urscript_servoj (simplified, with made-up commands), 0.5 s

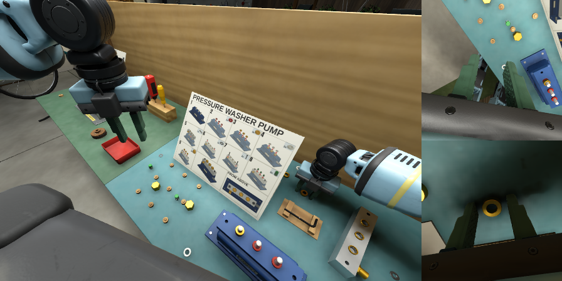R joints 97 32 -94 81 81 -77 70, 551 -196 13, 1 0 -100, -34 -94 -1, 38. L joints 151 63 -105 126 118 -97 87, 347 281 314, 0 -1 -100, 43 -90 0, 32. Torso joints 461. Base. Camera 157 28 544, 69 25 -68, 34 -94 0
right: servoj([1.6927, 0.5669, -1.6482, 1.4083, 1.4150, -1.3425, 1.2169])
right: rq_move(167)
left: servoj([2.6340, 1.1062, -1.8404, 2.1955, 2.0539, -1.6938, 1.5212])
left: rq_move(181)
set_torso([0.461])
set_base([0.000, 0.000, 0.0000])

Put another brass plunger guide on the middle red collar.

right: servoj([1.6931, 0.5613, -1.6479, 1.3985, 1.4209, -1.3500, 1.2117])
right: rq_move(230)
set_base([0.000, 0.000, -0.0001])
